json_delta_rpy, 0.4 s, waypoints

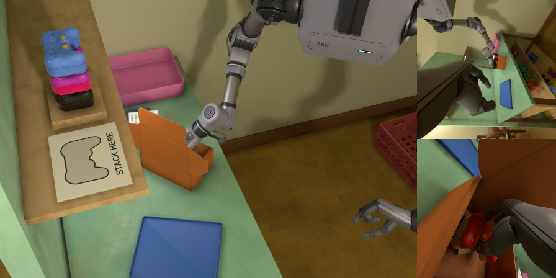R 224 -485 58, -10 -44 -89, 91 -39 9, 29, tips 15 16 124, 23 77 125, 5 43 69, -11 40 62, -27 39 55. L 479 143 260, 36 -65 -67, 70 66 -27, 17, tips 15 -24 124, 22 -68 126, 5 -43 74, -11 -40 66, -27 -37 60. Base. Camera 1319 -41 1382, -66 -20 -72, -29 96 1

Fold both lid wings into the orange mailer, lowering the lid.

{"right": {"position": {"x": 1.4, "y": 9.7, "z": 55.8}, "rotation": {"roll": 0.6, "pitch": 1.4, "yaw": 5.0}, "grip": 0.31, "thumb": {"thumb_x": 0.1, "thumb_y": -0.2, "thumb_z": 0.0}, "index": {"index_x": -0.3, "index_y": 0.1, "index_z": 0.0}, "middle": {"middle_x": 0.0, "middle_y": 0.0, "middle_z": 5.0}, "ring": {"ring_x": 0.0, "ring_y": 0.0, "ring_z": 4.0}, "little": {"little_x": 0.0, "little_y": -1.2, "little_z": 3.9}}, "left": {"position": {"x": 0.2, "y": 0.0, "z": 0.1}, "thumb": {"thumb_x": 0.4, "thumb_y": 0.3, "thumb_z": 0.3}, "index": {"index_x": 0.1, "index_y": 0.1, "index_z": 0.1}, "middle": {"middle_x": 0.0, "middle_y": 0.0, "middle_z": 0.6}, "ring": {"ring_x": 0.0, "ring_y": -0.7, "ring_z": 0.1}, "little": {"little_x": -0.1, "little_y": -0.2, "little_z": 0.5}}}
